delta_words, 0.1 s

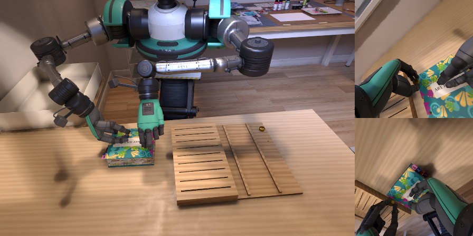R -188 487 509, 94 35 4, -35 94 -2, 11, tips 15 34 125, 23 60 125, 6 60 125, -10 40 66, -21 39 60. L -108 488 475, 0 100 -1, -6 1 100, 12, tips 16 -33 124, 24 -59 125, 6 -60 125, -10 -43 56, -22 -42 51. Base. Camera 570, -2 64 77, 100 3 0

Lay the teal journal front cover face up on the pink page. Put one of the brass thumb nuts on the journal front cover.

R left 1 down 5 away 1 tipright 1 open 4t500500500m501507501r500500500l500500500 L down 10 close 12t502487496i498507498m500505498r500500500l500500500 B500500500
